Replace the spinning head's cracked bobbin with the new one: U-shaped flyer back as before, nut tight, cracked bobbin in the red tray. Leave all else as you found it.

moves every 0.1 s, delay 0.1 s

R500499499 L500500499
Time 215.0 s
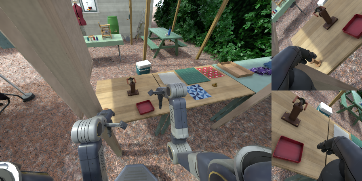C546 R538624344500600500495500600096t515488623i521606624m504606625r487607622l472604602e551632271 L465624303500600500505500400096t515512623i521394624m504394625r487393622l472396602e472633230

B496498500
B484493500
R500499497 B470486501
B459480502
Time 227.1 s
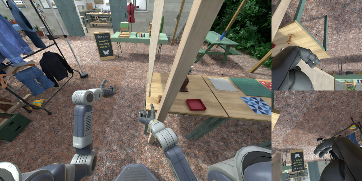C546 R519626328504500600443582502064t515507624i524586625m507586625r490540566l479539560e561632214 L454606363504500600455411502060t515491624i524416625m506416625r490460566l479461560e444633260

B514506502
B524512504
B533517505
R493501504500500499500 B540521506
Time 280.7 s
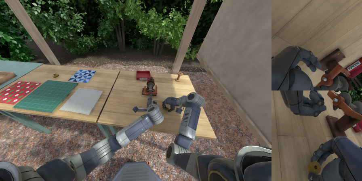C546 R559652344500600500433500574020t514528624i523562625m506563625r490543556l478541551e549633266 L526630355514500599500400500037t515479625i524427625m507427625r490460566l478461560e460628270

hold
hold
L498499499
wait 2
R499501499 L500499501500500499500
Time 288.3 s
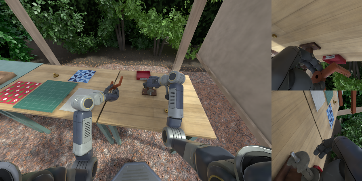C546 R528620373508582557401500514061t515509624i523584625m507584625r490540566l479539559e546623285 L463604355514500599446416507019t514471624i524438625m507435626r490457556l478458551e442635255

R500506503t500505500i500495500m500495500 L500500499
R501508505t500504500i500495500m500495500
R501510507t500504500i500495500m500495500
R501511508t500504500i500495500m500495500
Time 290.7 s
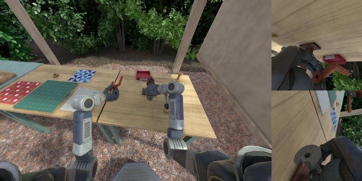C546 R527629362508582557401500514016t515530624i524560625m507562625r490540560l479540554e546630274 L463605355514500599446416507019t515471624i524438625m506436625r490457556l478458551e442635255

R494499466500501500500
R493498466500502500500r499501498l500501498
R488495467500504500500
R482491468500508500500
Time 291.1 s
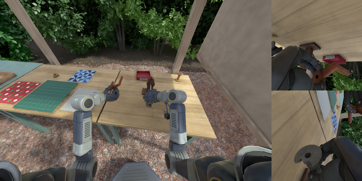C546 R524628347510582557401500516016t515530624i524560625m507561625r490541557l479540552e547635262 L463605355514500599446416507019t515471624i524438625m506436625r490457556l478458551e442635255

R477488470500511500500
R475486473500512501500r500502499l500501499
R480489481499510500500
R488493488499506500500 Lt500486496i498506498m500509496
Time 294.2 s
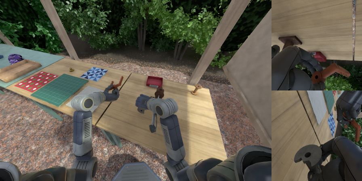C546 R512623332521582553407500536016t516530624i524560625m507561625r490543556l478542550e545636251 L463605354514500599446416508019t513471624i523438625m506436625r490457556l478458551e441635252

B531520531
R497504510 B538524537
B538523536
B530517528
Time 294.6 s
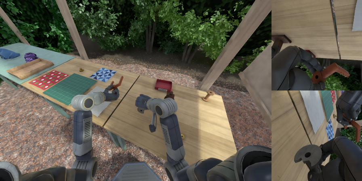C546 R512622334521582554407500536016t516530624i524560625m507561625r490543556l478542550e545637255 L462605355513500599446416507019t514471624i523438625m506436625r490457556l478458551e442635256

B515509514
hold
hold
hold
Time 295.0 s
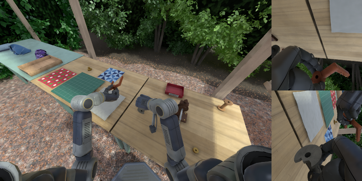C546 R513622332521582553407501536016t516530624i524560625m507561625r490543556l478542550e547636252 L463605354514500599446416507019t514471625i523438625m506436625r490457556l478458551e444635253

hold
hold
hold
hold
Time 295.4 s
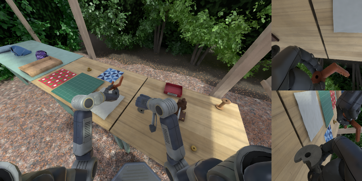C546 R512622333521582553407500536016t516530624i524560625m507561625r490543556l478542550e546636254 L463605355514500599446416508019t514471625i523438625m506436625r490457556l478458551e442635255

hold
hold
R505501504500502500500
R511503511500506500500
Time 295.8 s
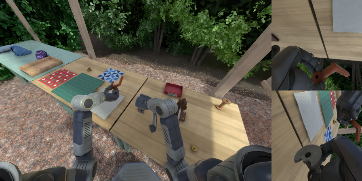C546 R512622333521582554407500536016t516530624i524560625m507561625r490543556l478542550e546636254 L463605355514500599446416507019t514471625i523438625m506436625r490457556l478458551e442635255

R521504519500510500500
R529506526500514500500
R534507530501517500500
R535507532501517500500
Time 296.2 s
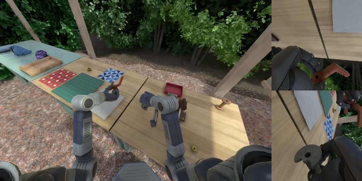C546 R521625341528582550413501549016t516530624i524560625m507561625r490543556l478542550e546636256 L463605355514500599446416507019t514471625i523438625m506436625r490457556l478458551e442635255

R536508533500517500500t501522493m499489496
R536508534500518500500
R536508533501518500500
R536508533501517500500
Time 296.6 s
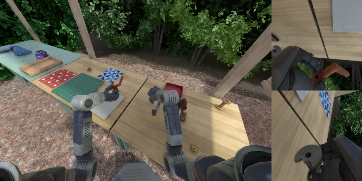C546 R539629358542582539432501573016t516530624i524560625m507561626r490543556l478542550e545634264 L463605355514500599446416507019t514471625i523438625m506436625r490457556l478458551e442635255

R536508533500517500500
R536508533500518500500
R536508533501518500500
R536507533501517499500
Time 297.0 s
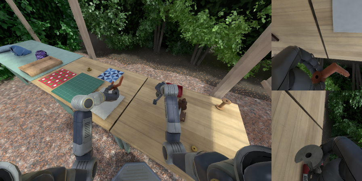C546 R554633371550582527451501587016t516530624i524560625m507561626r490543556l478542550e545631272 L463605355514500599446416507019t514471625i523438625m506436625r490457556l478458551e442635255

R536507534501517499500
R536507534501518500500
R536508534501518500500
R535508533501517500500
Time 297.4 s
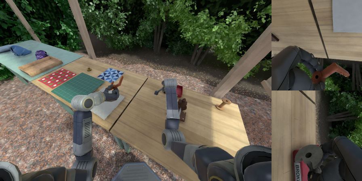C546 R571636385556582513476501597016t515530624i524560625m507561626r490543556l478542550e545624284 L463605355514500599446416507019t514471625i523438625m506436625r490457556l478458551e442635255

R534507532501516500500
R531506529501515500500
R523504521501512499500
R515501513501507499500
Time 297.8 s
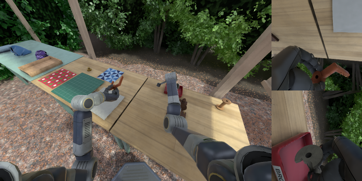C546 R586640399557582499501501600016t515530624i524560625m507561626r490543556l478542550e549611298 L463605354514500599446416507019t514471625i523438625m506436625r490457556l478458551e442635255

R507499506501503500500
hold
hold
hold
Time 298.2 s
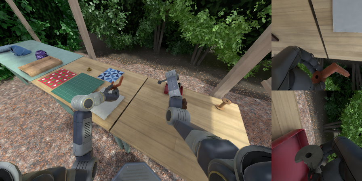C546 R590641403557582495508500600016t515530624i524560625m507561626r490543556l478542550e551606302 L463605354514500599446416507019t514471625i523438625m506436625r490457556l478458551e442635255

hold
hold
R499498499
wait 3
R500503498500500499500
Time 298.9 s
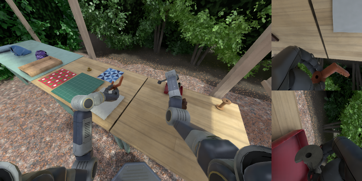C546 R590641403557582495508500600016t515530624i524560625m507561626r490543556l478542550e551606302 L463605354514500599446416507019t514471625i523438625m506436625r490457556l478458551e442635255

R500508498500500497500
R500516498500500496500
R501521498500500495500
R501520497499500495500
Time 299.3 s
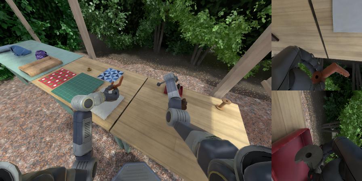C546 R590646403561579495508500600016t515530624i524560625m507561626r490543556l478542550e551607301 L463605354514500599446416507019t514471625i523438625m506436625r490457556l478458551e442635255

R500515497500500497500
R500508498
R500504498
hold
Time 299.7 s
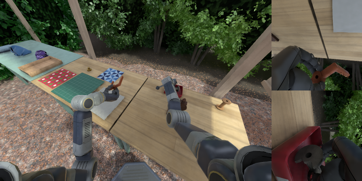C546 R590652402564577495508500600016t515530624i524560625m507561626r490543556l478542550e552608301 L463605354514500599446416507019t514471625i523438625m506436625r490457556l478458551e442635255

R500499499t502522492i499490497m499488494
hold
hold
hold
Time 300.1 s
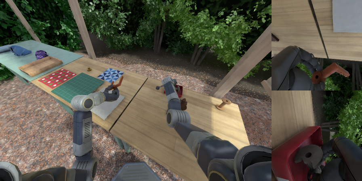C546 R590652402564577495508500600016t516530624i525560625m507561625r490543556l478542550e552608301 L463605354514500599446416507019t514471625i523438625m506436625r490457556l478458551e442635255

hold
hold
R500499498
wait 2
R500498499t502516495i498493497m499491496
Rt501506499i499497499m499497499
R500497498t500499500i500501500m500501500
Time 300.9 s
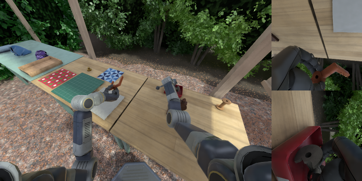C546 R591652402564577495508500600016t516530624i524560625m507561625r490543556l478542550e552608301 L463605354514500599446416507019t514471625i523438625m506436625r490457556l478458551e442635255

R500496498t500498500i500502500m500502500
R499492499t500497500i500503500m501503500
R498485499t500497500i500504500m500504500
R498475498t499489500i500514500m500512500r500498504l500499503
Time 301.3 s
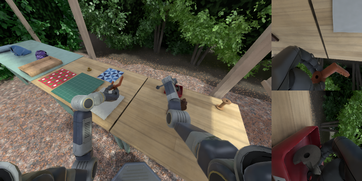C546 R590650402564577495508500600022t516526625i524563625m507564626r490543556l478542550e551608300 L463605354514500599446416507019t514471625i523438625m506436625r490457556l478458551e442635255

R499467497500501500500t499482500i500521500m499519500r500499504
R506464493500502502500t499476500i499526500m499524500r500498507l501498506
R516465489501503505500t500476500i499524500m499525500l500499503
R529468483503505507500t500484499r500500504
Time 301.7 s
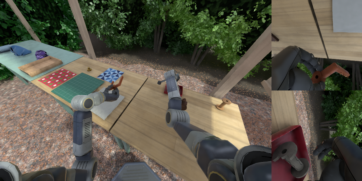C546 R592636400562578494510499599066t515506625i524587626m506586626r490541561l478540555e551608301 L463605354514500599446416507019t514471625i523438625m506436625r490457556l478458551e442635255

R537472479503507509500m500509499r500500502l500500502e507498501
R541477476503508510500r500500502
R542481476503507510500
R544489475503507509500r500500502l500500502 Lt500485496i499506498m500508497
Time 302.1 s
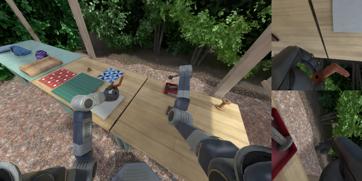C546 R608625391550587493521497598089t515495624i524598626m506599625r490541565l478540557e554608301 L463605354514500599446416507019t514471625i523438625m506436625r490457556l478458551e442635255

R545496475504508509500
R545501474503508510500
R546503474503507510500l501500501
R546504473504507509500
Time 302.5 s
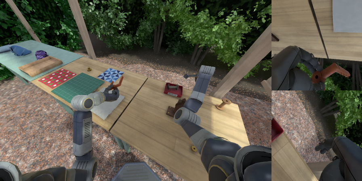C546 R627624380535593492532496595089t515494624i524598626m506599625r490541566l478540559e562607300 L463605355514500599446416507019t514471624i523438625m506436625r490457556l478458551e442635255

R546505473504508509500
R546504473503508509500
R546503473503507509500
R545504473504507510500
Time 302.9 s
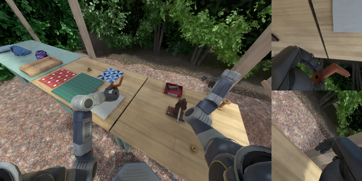C546 R648627369520598494543496590090t515494624i524598626m506599625r490541566l479540560e573604299 L463605355514500599446416507019t514471624i523438625m506436625r490457556l478458551e442635255

R545504474504507510500
R543504475503507509500
R539503477503506508500
R528501482503505505500
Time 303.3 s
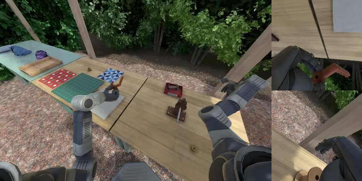C546 R667629358505600498553499585090t515494624i524598626m506599625r490541566l479540560e587597297 L463605355514500599446416507019t514471624i523438625m506436625r490457556l478458551e442635255

R517500488502503503500
R507500495
R502498498500501500500
hold
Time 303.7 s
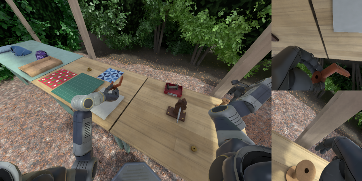C546 R674630354500600500556500583090t515494624i524598626m506599625r490541566l479540560e595592294 L462605355514500599446416507019t514471624i523438625m506436625r490457556l478458551e442635255

Lt502485495
hold
hold
R498499499
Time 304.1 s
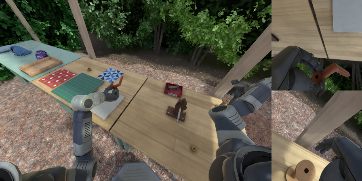C546 R674630354500600500557500582090t515494624i524598626m506599625r490541566l479540560e595592294 L462605355514500599446416507019t514471624i523438625m506436625r490457556l478458551e442635255

hold
R498499499
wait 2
R499501499t500507500i500496499m500495500
R498505499
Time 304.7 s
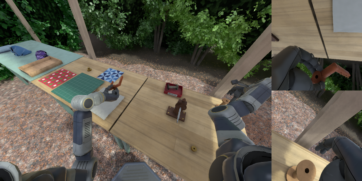C546 R674630354500600500557500582090t515494624i524598626m506599625r490541566l479540560e595592294 L463605355514500599446416507019t514471624i523438625m506436625r490457556l478458551e442635255

R498509498t500507500m500495500
R498512498t500507500i500494500m500495500
R499513499t500507500i500493500m500495500
R499513499t500507500i500493500m500495500
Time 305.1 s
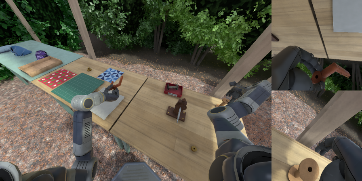C546 R673634354500600500557500582076t515503624i524593625m506593625r490541566l479540560e594594293 L463605355514500599446416507019t514471624i523438625m506436625r490457556l478458551e442635255

R499509499t500506500i500494500m500495500
R499505499t500505500i500494500m500495500
R499501499t500505500i500494500m500495500
Rt500504500i500494500m500495500
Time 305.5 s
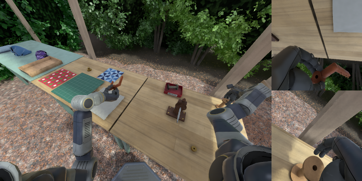C546 R673639354500600500557500582060t515510624i523584625m506587625r490541566l479540560e594595292 L462605355514500599446416507019t514471624i523438625m506436625r490457556l478458551e442635255

Rt500504500i500495500m500495500
Rt500504500i500495500m500495500
Rt500499500i500501500m500495500
Rm500495500
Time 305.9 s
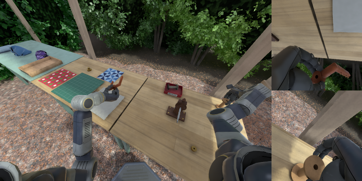C546 R673639354500600500557500582052t515513624i524579625m506581625r490541566l479540560e594595292 L463605355514500599446416507019t514471624i523438625m506436625r490457556l478458551e442635255

Rt500501500i500500501m501500500
Rt501512499i500495500m500497499r500500498l500500499
R499494498t501522497i499490499m500494498r500500497l500500497
R497489498500499499500t502526495i499487498m499489497
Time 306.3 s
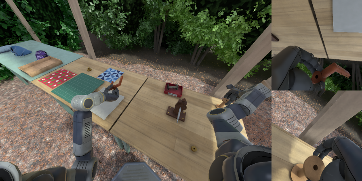C546 R673639354500600500557500582051t515513624i524579626m507579625r490541566l479540559e594595292 L463605355514500599446416507019t514471624i523438625m506436625r490457556l478458551e442635255

R492484496500497497500m500488497r500500497
R484483493501495495500t502524495i499486498m500487497r500500497l501501498e481514506
R475487489501492492500l501501498
R468492486500489489500r500500497l501501498
